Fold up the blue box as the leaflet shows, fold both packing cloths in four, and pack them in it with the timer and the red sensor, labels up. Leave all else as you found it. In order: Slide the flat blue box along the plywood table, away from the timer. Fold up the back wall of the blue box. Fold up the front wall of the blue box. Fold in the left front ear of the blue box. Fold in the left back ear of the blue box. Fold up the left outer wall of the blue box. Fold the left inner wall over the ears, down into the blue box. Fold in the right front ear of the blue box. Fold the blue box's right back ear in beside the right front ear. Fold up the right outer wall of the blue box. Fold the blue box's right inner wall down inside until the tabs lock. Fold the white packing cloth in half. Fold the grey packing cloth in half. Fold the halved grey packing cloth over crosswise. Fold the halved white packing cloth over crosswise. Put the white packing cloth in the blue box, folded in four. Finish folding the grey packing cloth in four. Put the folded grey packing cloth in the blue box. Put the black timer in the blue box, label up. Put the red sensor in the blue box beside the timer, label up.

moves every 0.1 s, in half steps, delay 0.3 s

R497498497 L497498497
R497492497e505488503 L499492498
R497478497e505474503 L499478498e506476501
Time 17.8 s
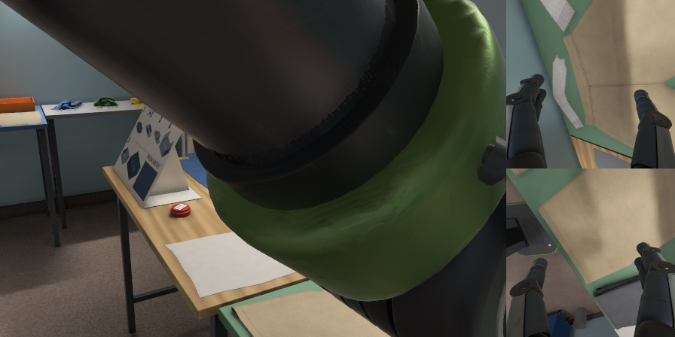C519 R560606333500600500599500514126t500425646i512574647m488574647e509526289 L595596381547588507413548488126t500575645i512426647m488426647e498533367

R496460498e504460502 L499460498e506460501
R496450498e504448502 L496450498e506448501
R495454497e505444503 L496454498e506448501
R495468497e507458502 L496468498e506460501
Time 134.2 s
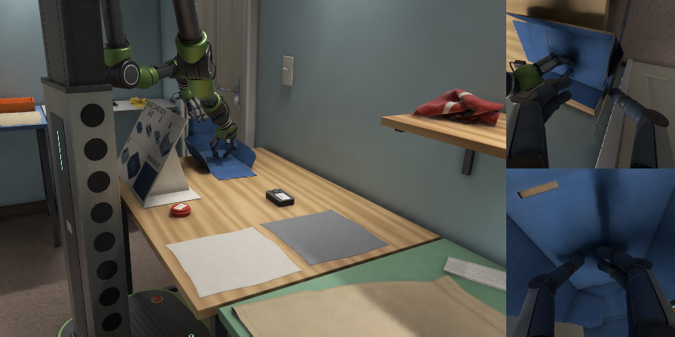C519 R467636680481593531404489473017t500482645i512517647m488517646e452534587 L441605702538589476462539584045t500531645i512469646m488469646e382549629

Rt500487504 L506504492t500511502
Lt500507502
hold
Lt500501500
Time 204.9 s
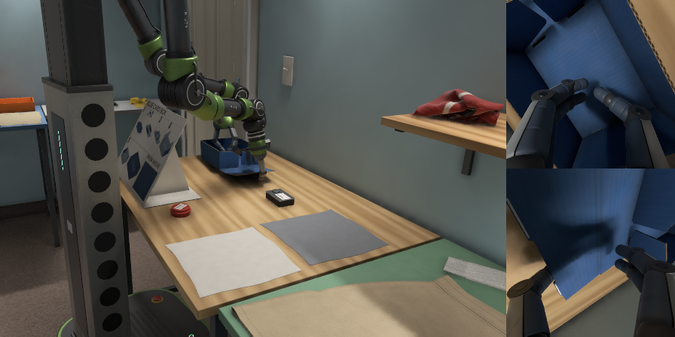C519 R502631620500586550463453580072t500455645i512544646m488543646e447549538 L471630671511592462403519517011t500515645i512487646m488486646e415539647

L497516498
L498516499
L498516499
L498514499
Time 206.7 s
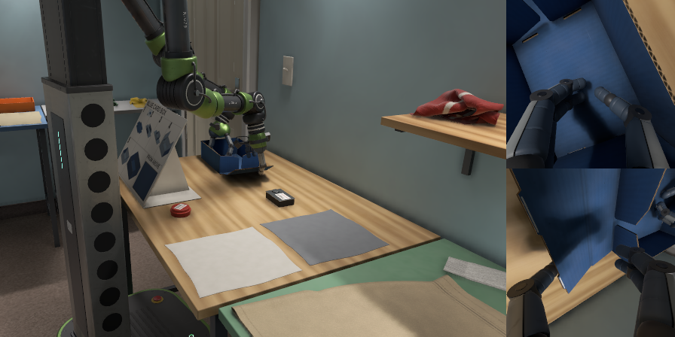C519 R502623621500586550463453580072t500454646i512544646m488543646e447549538 L468636670511589456402517509012t500514645i512485646m488486646e421534653

R484452531t500515498i500489499m500489499 Lt500507503
R483456532
R482458537t500497500i500503500m500503500 Lt500507503
R481460541t500493501i500504501m500505501 Lt500508503m500499501
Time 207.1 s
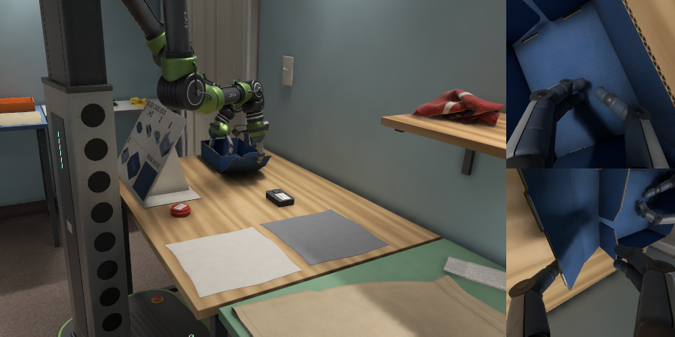C519 R500614625500586550463453580062t500460645i512539646m488539646e448549539 L468636670511589456402517509011t500514645i512485646m488485647e421534653

R480464543t500493501m500504501
R479468544t500501500i500499500m500499500
R478472549t500508500i500495500m500495500
R477476550t500515498i500491499m500491499 Lt500509503
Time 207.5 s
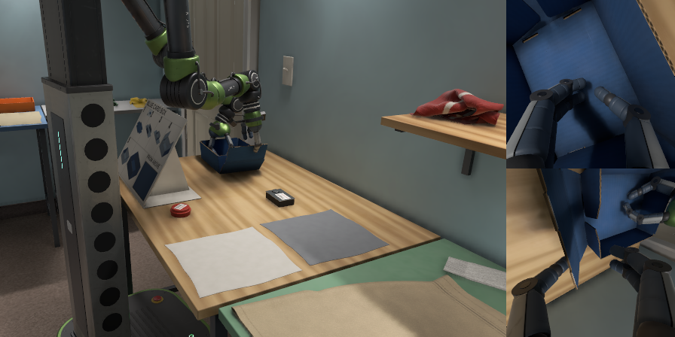C519 R497607632500586550463453580061t500459645i512538646m488538646e449549543 L468636670511589456402517509012t500514645i512485646m488486647e421534653

R478482549t500521496i500486498m500486498
R477488546502500501500t500518495i500487497m500487497
R479492544503500502500t500506498i500496499m500496499 Lm500498501
R481494541t500490503i500506502m500506502 Lt500510503
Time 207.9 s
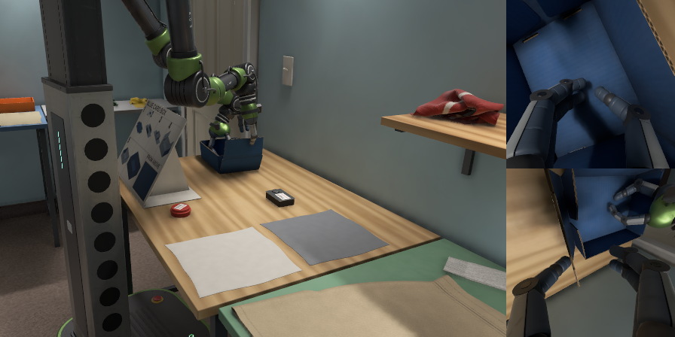C519 R493602640500586550463453580046t500468645i512532646m488532646e451548548 L468636670511589456402517509012t500514645i512485646m488486647e421534653

R485496529t500486505
Rt500487504
Rt500492502
Lt500511503
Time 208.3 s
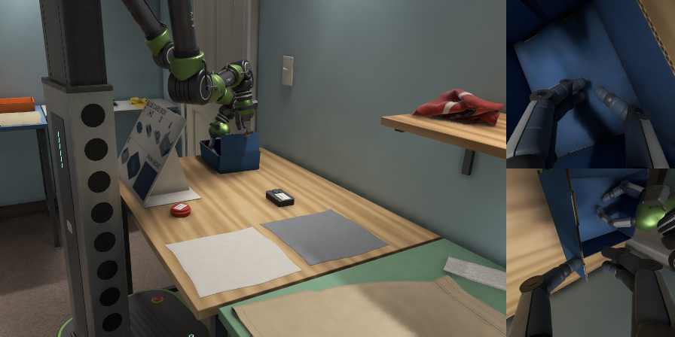C519 R490601647499586551464452580037t500473644i512527646m488527645e452548553 L468636670511589456402517509012t500515645i512485646m488486647e421534653

Rt500499500
Rt500501499
Rt500503499 Lm500497500
Rt500504499
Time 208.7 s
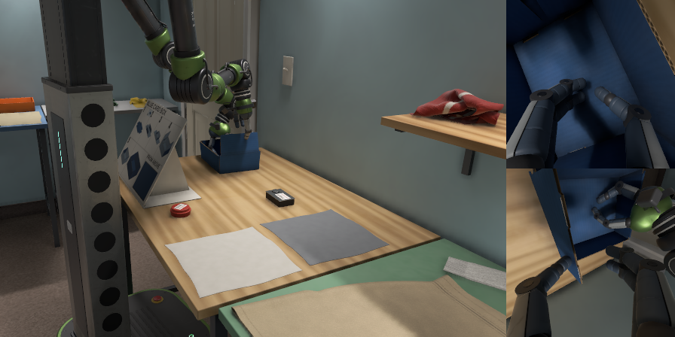C519 R489601648499586551464452580051t500462647i512530647m488530646e452547553 L468636670511589456402517509012t500515645i512485646m488486647e421534653

R499502502t500504499 Lt500511504
Rt500505499 Lt500512504m500498501
Lm500500501
Rt500504500 Lm500501500
Lt500512504
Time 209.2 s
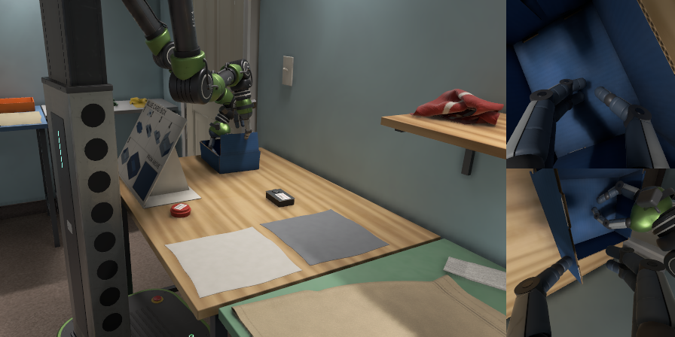C519 R489601648499586551464452580047t500466645i512530647m488530646e452547553 L468636670511589456402517509013t500515645i512485646m488484647e421534653

Rt500503500 Lm500501500
Lt500512504m500502500
R498502506503500500500t500503500i500498500m500499500
R493506515t500506498i500495499m500496499 Lm500502499
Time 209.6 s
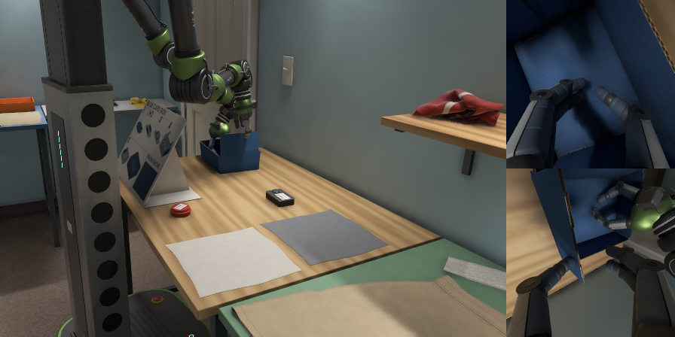C519 R489601648499586551464452580044t500469646i512530647m488530646e452547553 L468636670511589456402517509013t500515645i512485646m488484647e421534653

R489510524504500501500 Lt500512504
R485512529505500504500t500505499i500496499m500496500
R485516529505500504500i500497500m500497500 Lt500513504
R486520527506500502500t500504500 Lm500499500
R488526526506500502500t500505500i500498500m500497500
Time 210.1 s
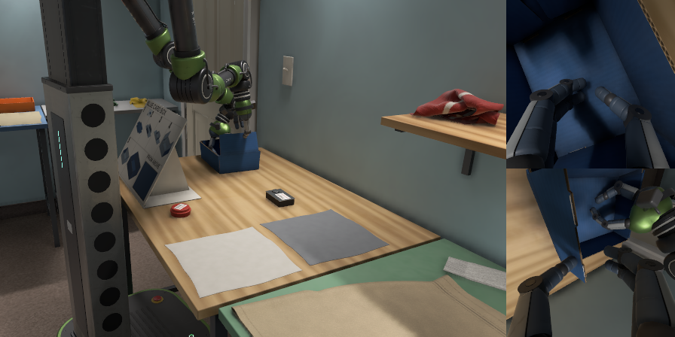C519 R488603651499585553464450579036t500473644i512526646m488527646e452547555 L468636670511589456402517509012t500515645i512485646m488486646e421534653

R489530524506500502500t500506499i500497500m500497500
R489532521505500504500t500507499i500496500m500496500
R490534520506500502500t500507498i500495499m500495499
R492534517t500507499i500494499m500494499
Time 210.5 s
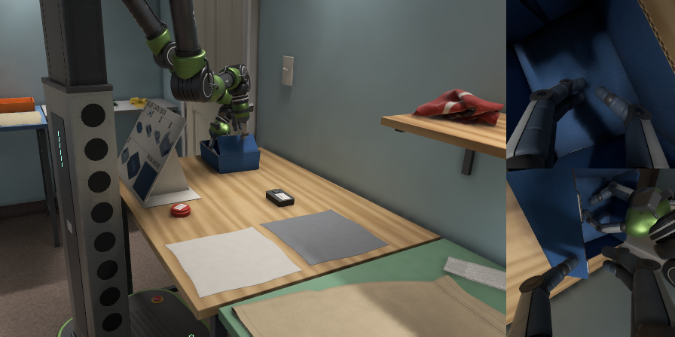C519 R486606655498583555465448577031t500475645i512523646m488524646e453547557 L468636670511589456402517509013t500515645i512485646m488486646e421534653

R493536512504500501500t500506499i500494499m500494499
R495532509t500506499i500494499m500494499
Rt500492504i500505502m500504502
Rt500488504 Lt500514503
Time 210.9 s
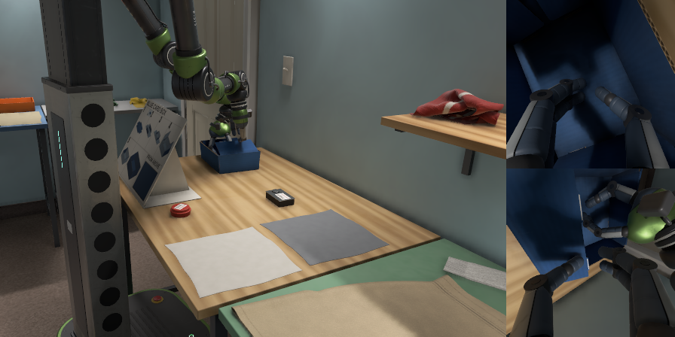C519 R485611658497582558465445576017t500484643i512518645m488518645e453546559 L468636670511589456402517509013t500515645i512485646m488485646e421534653

Rt500487504
Rt500490502
Lt500514504
Rt500494501
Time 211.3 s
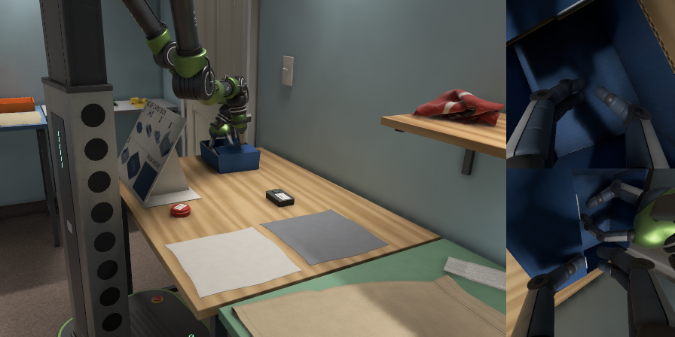C519 R484614659496581559465444575023t500480645i512520647m488520647e453546559 L468636670511589456402517509013t500515645i512485646m488485646e421534653

Rt500496501
hold
hold
Rt500499500 Lt500514505
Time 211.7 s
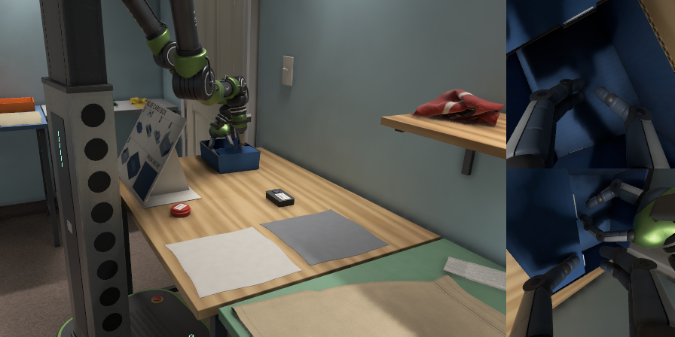C519 R484614659496581559465444575029t500475646i512521647m488521647e453546559 L468636670511589456402517509013t500516645i512485646m488485646e421534653

hold
Rt500499500
Rt500499500
Rt500501500
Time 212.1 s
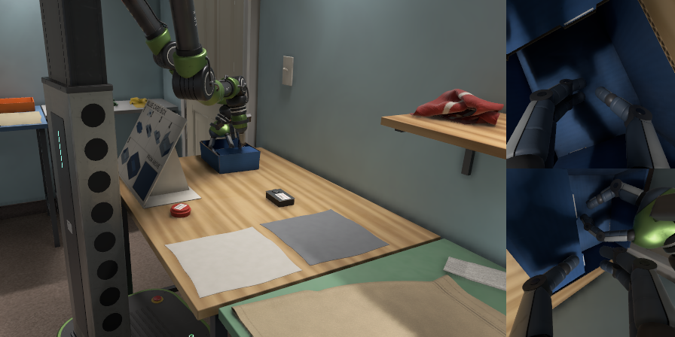C519 R484614659496581558465444575029t500475646i512521647m488521647e453546559 L468636670511589456402517509013t500516645i512485646m488485646e421534653

hold
hold
hold
hold
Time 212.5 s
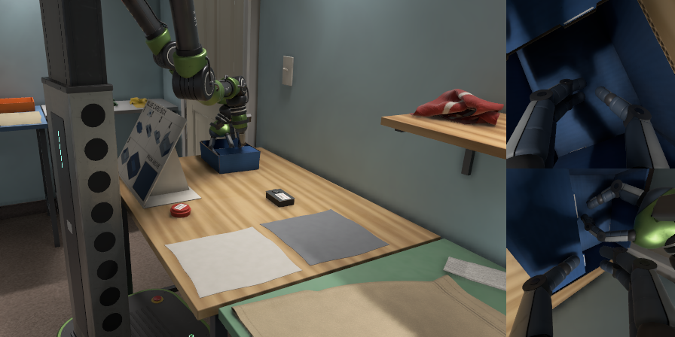C519 R484615659496581558465444575028t500476646i512521647m488521647e453546559 L468636670511589456402517509013t500516646i512485646m488485646e421534653

Rt500501500
hold
hold
hold
hold
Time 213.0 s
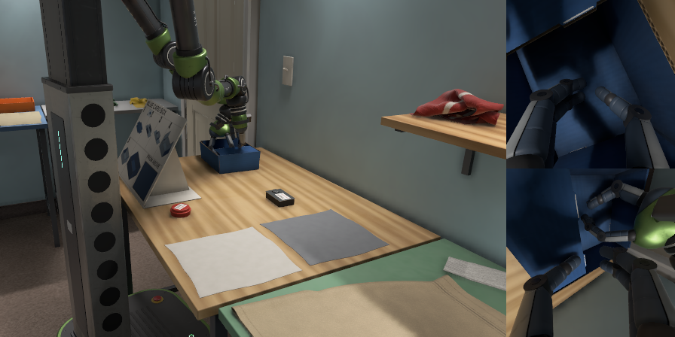C519 R484615659496581558465444575027t500477646i512521647m488521647e453546559 L468636670511589456402517509013t500516646i512485646m488485646e421534653

hold
Rt500499500
Lt500514503
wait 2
R500482490496496505500t500498500m500501500 Lt500515504
R502464481492494507500t500496500i500502500m500503500
R506456472492494507500
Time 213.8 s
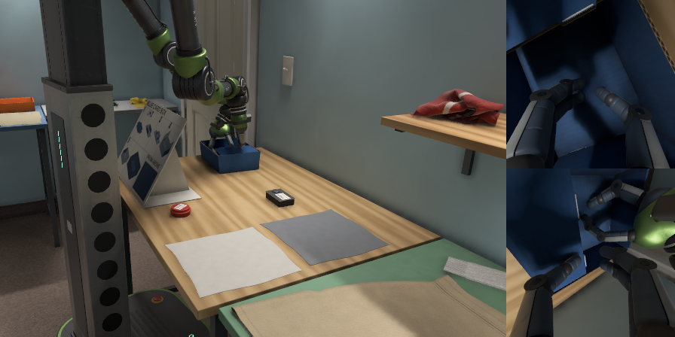C519 R484615659496581558465444575026t500478645i512521647m488521647e453546559 L468636670511589456402517509013t500516645i512485646m488485646e421534653

R509462469494494505500t500494500i500504500m500504500
R515470464498496506500t500494500i500504500m500504500
R516476462502498504500t500493500i500504500m500504500
R519484459506500505500t500493500i500505500m500504500
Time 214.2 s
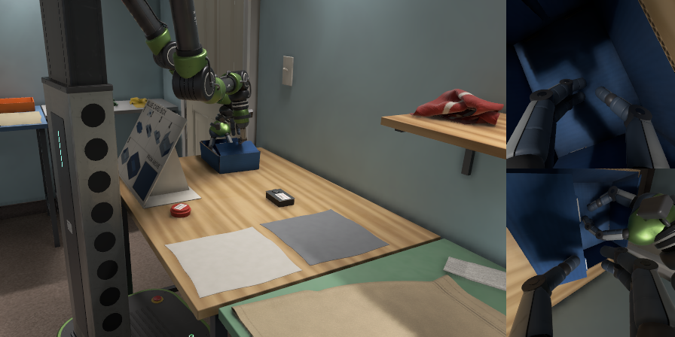C519 R485608654491583555465446576034t500473645i512524647m488525647e453547557 L468636670511589456402517509013t500516645i512485646m488485646e421534653

R519490456508500503500t500493500i500505500m500504500
R520496457512500504500t500493500i500505500m500505500
R520500457514500505500t500493500i500505500m500505500
R520506457515500507500t500494500i500505500m500505500
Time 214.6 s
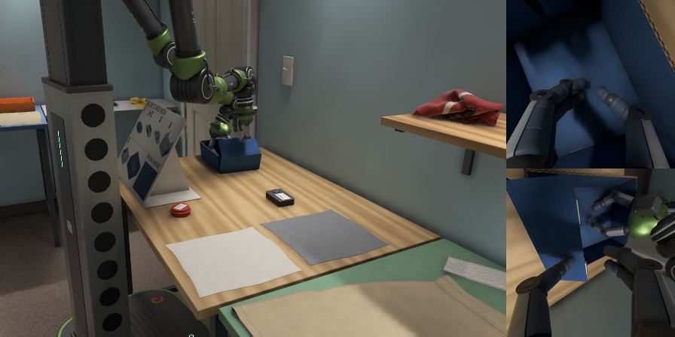C519 R488605648489581557466443575046t500466645i512529647m488529647e453548551 L468636670511589456402517509013t500516645i512485646m488485646e421534653

R520506457515500507500t500494500i500506500m500506500
R516508462515500507500t500495500i500505500m500505500
R513510467515500507500t500498501i500506500m500506500
R509512475514500505500m500505500
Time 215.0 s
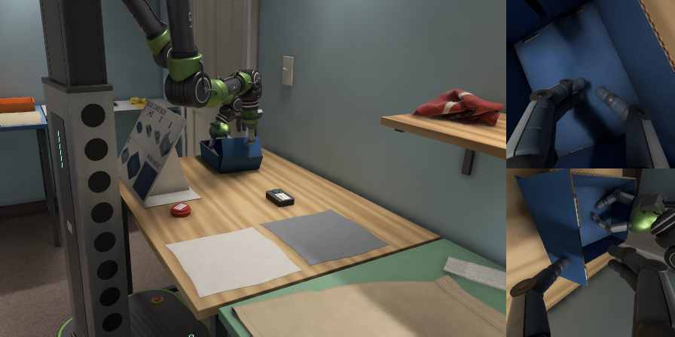C519 R492605641486576563468436570059t500459645i512535647m488535647e450549544 L468636670511589456402517509013t500516645i512485646m488485646e421534653

R509514479512500504500t500499500i500506500m500506500
R508514483512502504500
R507518485511502506500t500497500i500505500m500505500
R504520488511500506500t500496500i500505500m500505500
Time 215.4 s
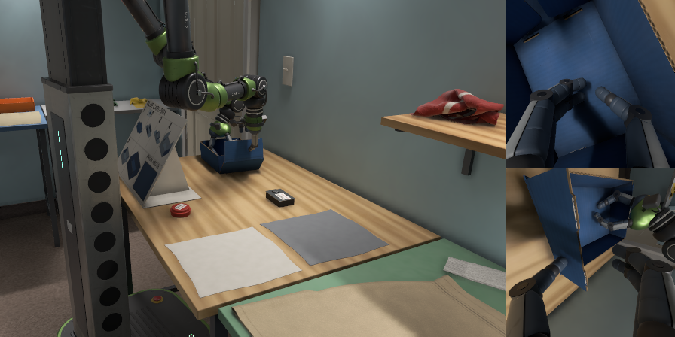C519 R494607636483570569470429564068t500456646i512541647m488541647e448549539 L468636670511589456402517509013t500516645i512485646m488485646e421534653

R503520490509500505500t500496500
R502518494508500503500t500495500i500505500m500505500 Lt500514505
R501516496508500503500t500496500i500504500m500504500
R500514497506500502500t500495500i500505500m500505500
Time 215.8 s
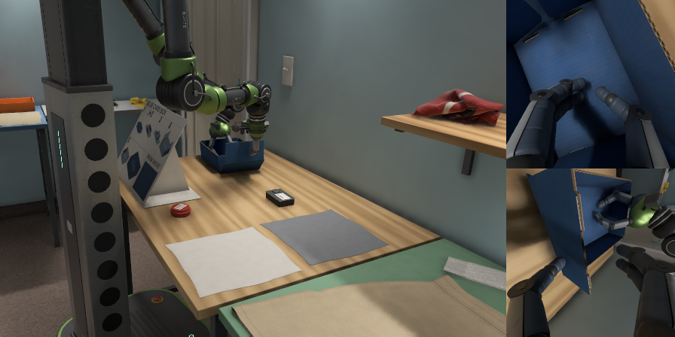C519 R495610634481565574473424560077t500452646i512547647m488546647e447549537 L468636670511589456402517509013t500516645i512485646m488485646e421534653

R499512502506500502500t500496500i500505500m500505500
R498510503t500495500i500506500m500506500
R498510506504500501500t500495500
R497510508504500501500t500494500i500505500m500505500
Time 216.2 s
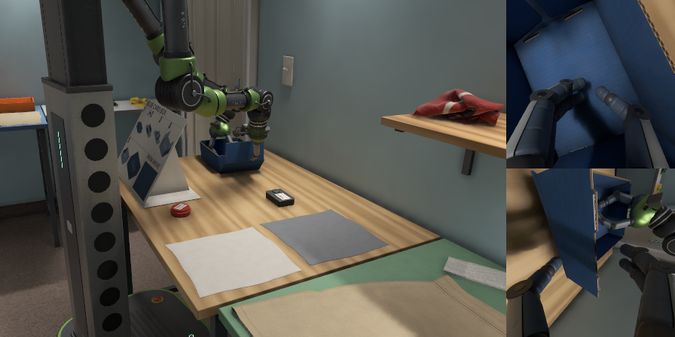C519 R495613633480561577474421556089t500446646i512553647m488553647e446549536 L468635670511589456402517509013t500516646i512485646m488485646e421534653

R495510509503500502500t500495500i500505500m500505500 Lt500515503
R494508511503500502500t500495499i500505499m500506499
R493508512503500502500t500495499i500505499m500505499
R492506514504500501500t500495500i500505500m500505500
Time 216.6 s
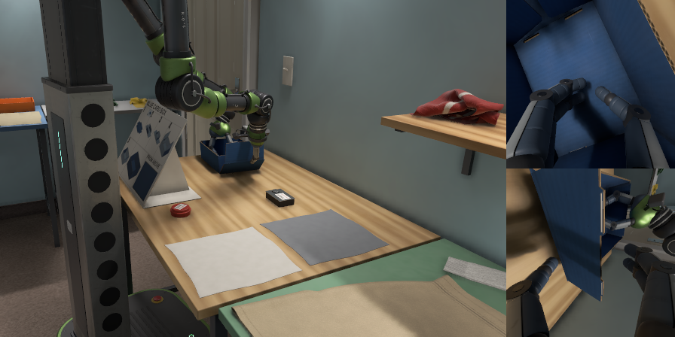C519 R495614634479559578475420554101t500440646i512558647m488558647e446549537 L468635670511589456402517509013t500516646i512485646m488485646e421534653

R491504515504500501500i500504500
R493502512m500502500
hold
hold
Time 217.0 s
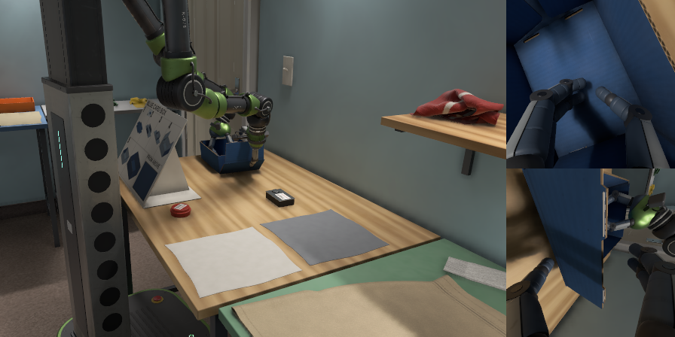C519 R494616636479557579475419553113t500434645i512564647m488564647e447549538 L468636670511589456402517509014t500516646i512485646m488485646e421534653

Lt500514503
hold
Lt500514504
R495496506502500501500
R489490517503500502500 Lt500513504
R485484526505498504500t500503500i500498500m500498500
R485486529505498504500t500507501i500496501m500495501 Lt500513504
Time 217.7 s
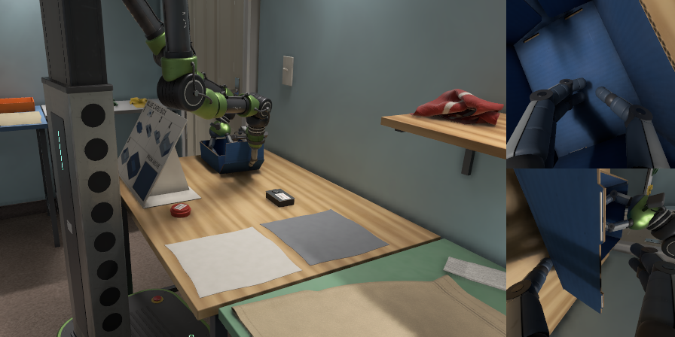C519 R493616637479557579476418552114t500434646i512565647m488565647e447549538 L468636670511589456402517509014t500516645i512485646m488485646e421534653

R486490525505498504500t500513502i500491502m500491502
R487496520505498504500i500492502m500492502
R491498515505498504500t500505501i500495500m500496500
R493500512503498502500t500501500i500499499
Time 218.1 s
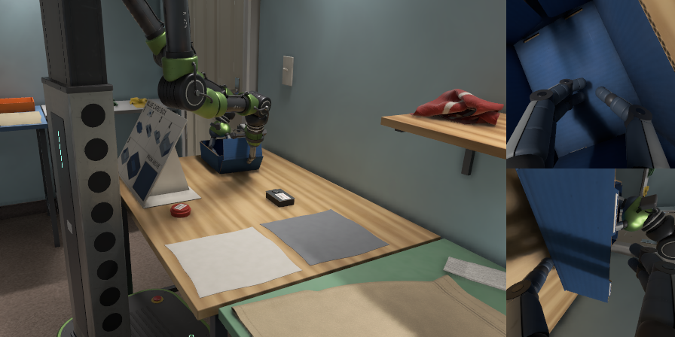C519 R491614641477555581477416550107t500438646i512562647m488562647e448549539 L468636670511589456402517509013t500516645i512485646m488485646e421534653

R494500508503498502500t500501499i500500499m500500499
R495500506t500502499i500499499m500499499
Rt500503500i500498500m500498500
R498500503t500504500i500497500m500497500
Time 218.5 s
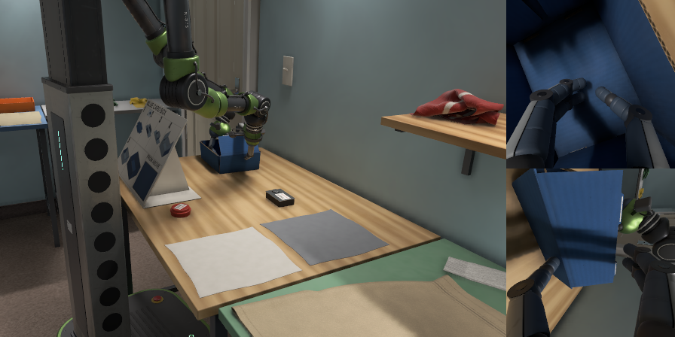C519 R490613643475552582478415548095t500444647i512556648m488556648e449549540 L468636670511589456402517509013t500516645i512485646m488485646e421534653

R497502500t500505500i500497500m500497500
R497504500 Lt500513505
R497504500t500505500i500497500m500497500
R498506499t500505500i500497500m500497500
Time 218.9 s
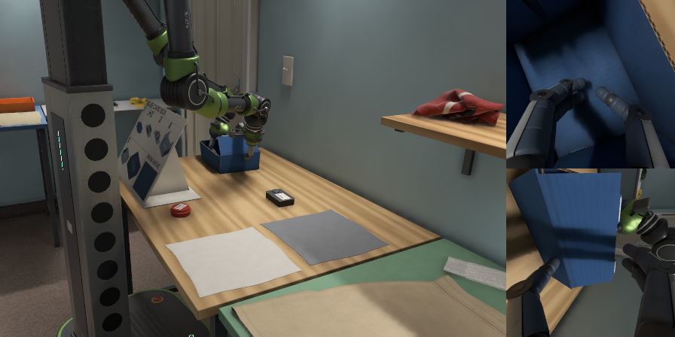C519 R490613644474552582478415547091t500445646i512553647m488554647e449549540 L468636670511589456402517509013t500516645i512485646m488485646e421534653

R500506500497500500500t500505500i500496500m500496500
R501508498t500505500i500496500m500496500
R501508498t500505500i500496500m500496500
R500510497t500505500i500496500m500496500
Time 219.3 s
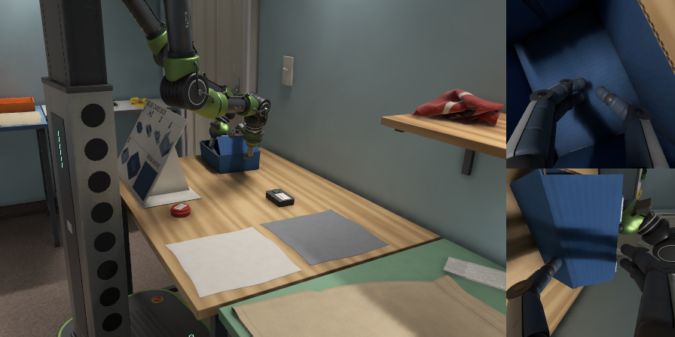C519 R489614644474552582478415547084t500449646i512550647m488550647e449549540 L468635670511589456402517509013t500515646i512485646m488485646e421534653

R501510496t500505500i500496500m500496500 Lt500514503
R502512494t500505499i500495499m500496499
R502510494t500505499i500494499m500496499
Rt500504500i500491499m500496499
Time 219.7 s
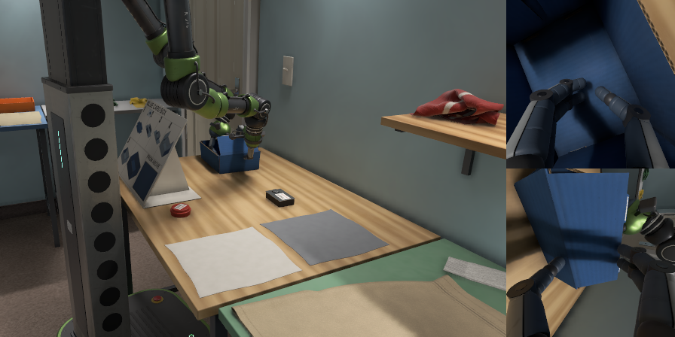C519 R490616643474552581478415548075t500454646i512546647m488546647e449549541 L468635670511589456402517509013t500515646i512485646m488485646e421534653

R499504502495500496500i500489500m500496500
R495504506488500493500
R494506511479500491500t500503500
R494508511474500488500
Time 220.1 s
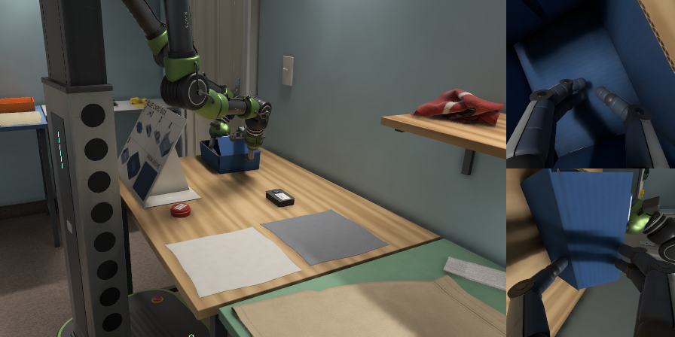C519 R490617642474553581478415548071t500457645i512548647m488542646e449549540 L468636670511589456402517509013t500516646i512485646m488485646e421534653

R494508511473500486500
R494508511474498488500t500504500i500488499m500497500
R493508510473498489500
R493510510473498489500t500507500i500485499m500494500
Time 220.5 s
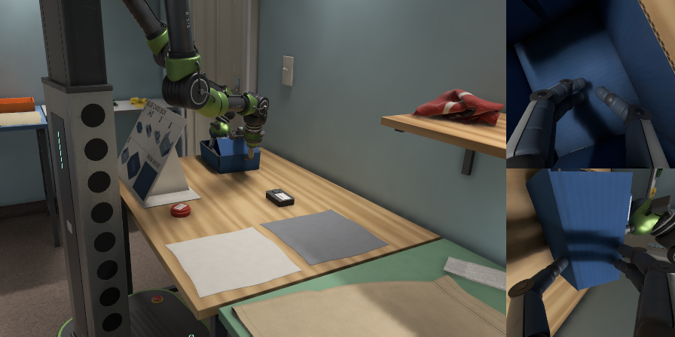C519 R490617643478563574473423558069t500458645i512547647m488542646e450549543 L468636670511589456402517509013t500516646i512485646m488485646e421534653

R494510508473498489500
R494512508472498491500t500508500i500484499m500493500
R494512508472496491500t500509499i500483498m500492499
R495510509472496491500t500511499i500489499m500490499
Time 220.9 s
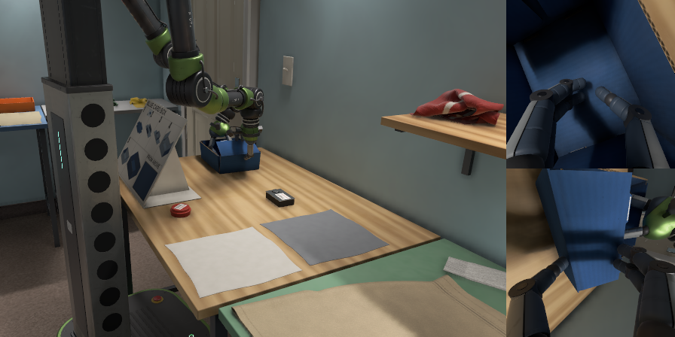C519 R490619644482575563468435569067t500459645i512546647m488541646e452548548 L468636670511589456402517509013t500516646i512485646m488485646e421534653

R498506506476498492500t500507499i500493499
Rt500504500i500496500m500496500
Rt500503500i500496500m500498500
Ri500495500m500498500
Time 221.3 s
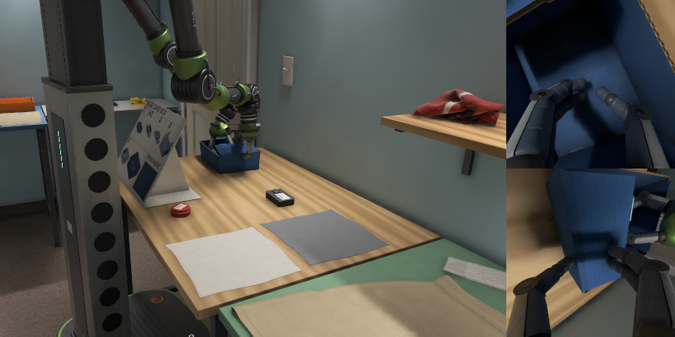C519 R489621645485585550464448578045t500470644i512532646m488531646e455547555 L468636670511589456402517509013t500516646i512485646m488485646e421534653

Rt500504500
Rt500503500i500496500
Rt500501500i500497500m500501501
Ri500498500
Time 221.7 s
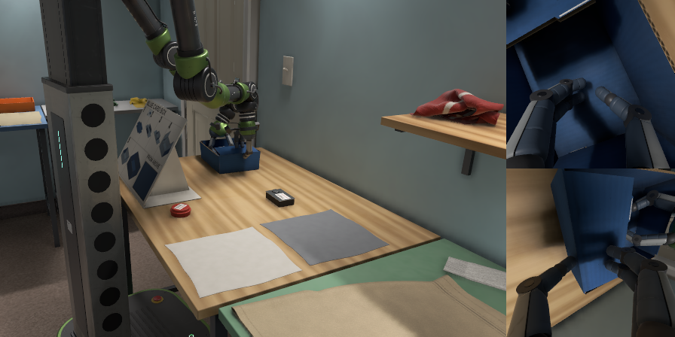C519 R489621645487588546463452580041t500471644i512531646m488527646e455547556 L468636670511589456402517509013t500516646i512485646m488485646e421534653

R498500499t500500501m500502501
R501500496i500499500
R502500494
Ri500498500
R501502498497498500500t500495500i500503500m500505500
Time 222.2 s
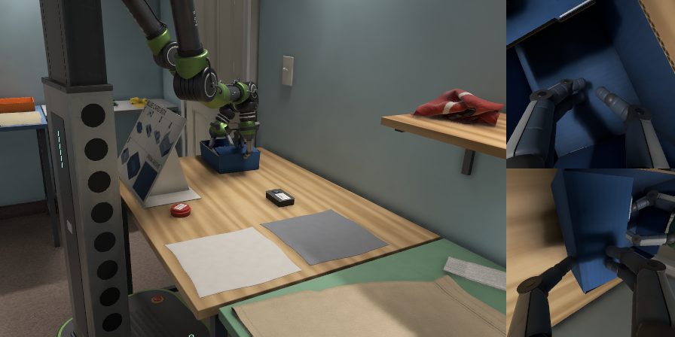C519 R489621645487588546463452580042t500470646i512531647m488529647e455547556 L468636670511589456402517509013t500516646i512485646m488485646e421534653

R499506502491498498500t500493500i500504500m500506500
R499510504484498498500i500504500
R498514506480498497500t500497500i500503500
R498516506478498496500i500503500
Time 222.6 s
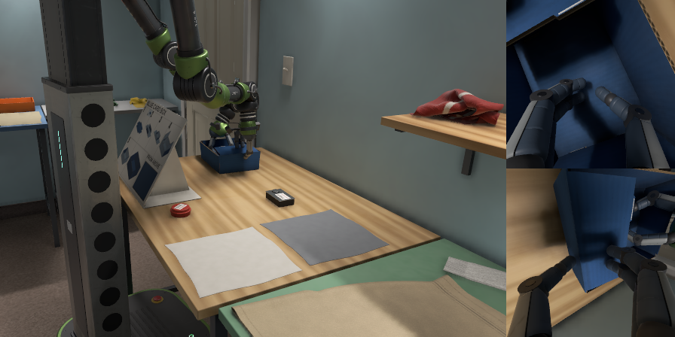C519 R489621644486589544463454581051t500466646i512533646m488533647e455547557 L468636670511589456402517509013t500516646i512485646m488485646e421534653

R496516505476498495500 Lt500514503
R498516503476498495500
R498516503476498495500i500499500
R498514503476498495500
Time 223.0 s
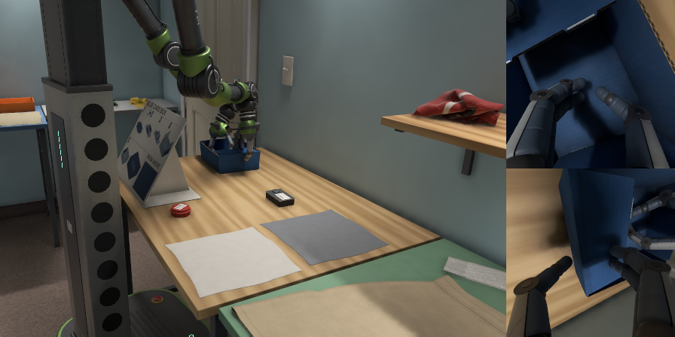C519 R489624645488594533461465585055t500464646i512536646m488535646e457544563 L468636670511589456402517509013t500516645i512485646m488485646e421534653

hold
Ri500499500
Lt500513504
hold
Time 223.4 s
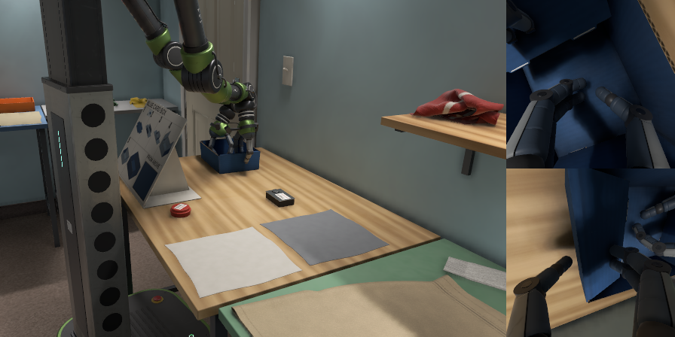C519 R489625645490597522459476588054t500464646i512536646m488535646e459542571 L468636670511589456402517509013t500516645i512485646m488485646e421534653

Ri500499501
hold
R499506502496500499500t500503499i500498500m500498500
R499510502491500495500t500506499i500496500m500496500
R498514503485500493500i500496499
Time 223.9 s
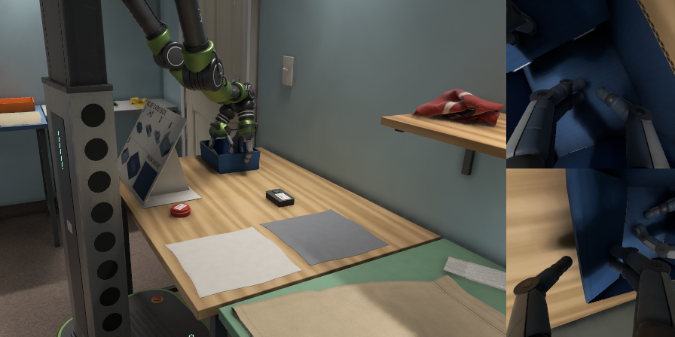C519 R489626645490597521459477588054t500464646i512536647m488535646e459541572 L468636670511589456402517509013t500516645i512485646m488485646e421534653

R498514503482500491500t500505499i500495499m500495499
R498516503482500491500t500504500i500495500m500495500
R499516502482500491500t500504500i500496500m500496500
R497516500483500492500t500503500i500497500m500496500 Lt500513505
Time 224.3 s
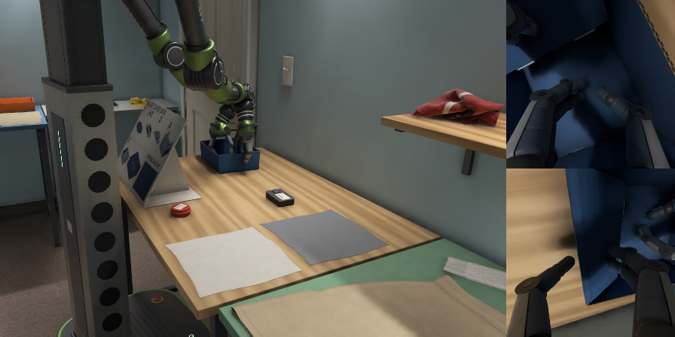C519 R489627645493598516459482589046t500469645i512532646m488532646e459539577 L468636670511589456402517509013t500516645i512485646m488485646e421534653

R500514497t500504500i500496500m500496500
R501514496492500497500
R502514494t500503500i500496500m500497500 Lt500514504
R500516493496500499500t500503500m500496500
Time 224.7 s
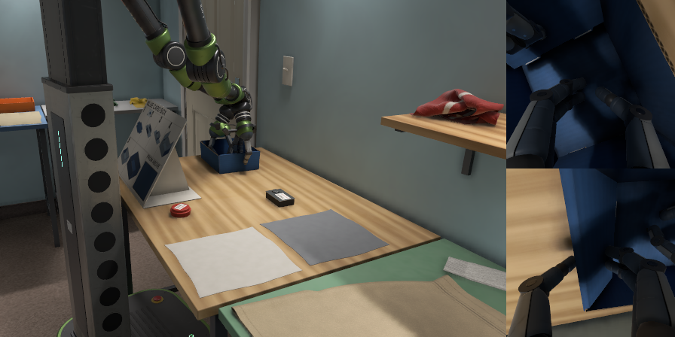C519 R489629645497600506458493591038t500473645i512528646m488528646e460534584 L468636670511589456402517509013t500515645i512485646m488485646e421534653

R500516493t500503500i500497500
R503512492i500496500m500496500
R503508492503500500500t500503499
R503504492506500502500i500496500m500496500
